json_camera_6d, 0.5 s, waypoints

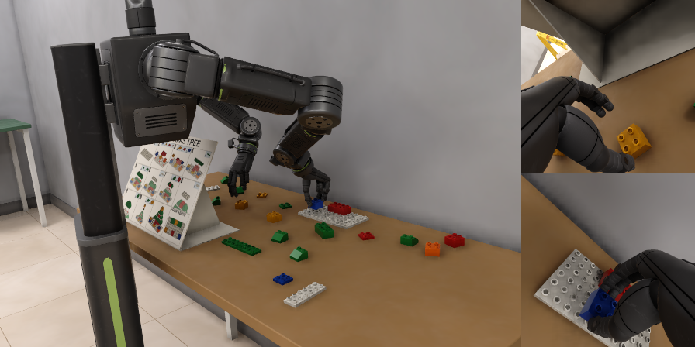R 160 80 1444, 8 96 25, 79 -22 58, 26, tips 12 17 105, 19 56 106, 6 56 105, -8 35 48, -18 35 43. L -68 53 1584, 8 96 25, 42 -26 87, 56, tips 13 -5 105, 20 -73 106, 5 -74 105, -8 -33 55, -18 -33 50. Base. Camera 506, -8 -96 -25
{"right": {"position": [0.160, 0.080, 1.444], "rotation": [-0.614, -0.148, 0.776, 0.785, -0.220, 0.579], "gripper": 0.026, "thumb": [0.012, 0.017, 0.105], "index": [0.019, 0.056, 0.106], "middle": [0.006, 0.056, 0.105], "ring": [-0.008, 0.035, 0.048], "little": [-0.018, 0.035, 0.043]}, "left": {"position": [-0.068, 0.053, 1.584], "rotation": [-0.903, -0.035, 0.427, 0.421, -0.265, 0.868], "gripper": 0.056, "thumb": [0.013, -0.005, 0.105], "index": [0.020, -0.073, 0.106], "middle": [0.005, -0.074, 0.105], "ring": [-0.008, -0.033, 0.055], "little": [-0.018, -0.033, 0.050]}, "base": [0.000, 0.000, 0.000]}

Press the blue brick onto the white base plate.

{"right": {"position": [0.126, 0.086, 1.487], "rotation": [-0.630, -0.149, 0.762, 0.772, -0.227, 0.594], "gripper": 0.011, "thumb": [0.015, 0.045, 0.096], "index": [0.018, 0.041, 0.101], "middle": [0.004, 0.043, 0.099], "ring": [-0.008, 0.035, 0.047], "little": [-0.018, 0.035, 0.043]}, "left": {"position": [-0.068, 0.052, 1.584], "rotation": [-0.904, -0.035, 0.427, 0.420, -0.265, 0.868], "gripper": 0.057, "thumb": [0.013, -0.005, 0.105], "index": [0.020, -0.073, 0.106], "middle": [0.005, -0.074, 0.105], "ring": [-0.008, -0.033, 0.054], "little": [-0.018, -0.033, 0.051]}, "base": [0.000, 0.000, 0.000]}
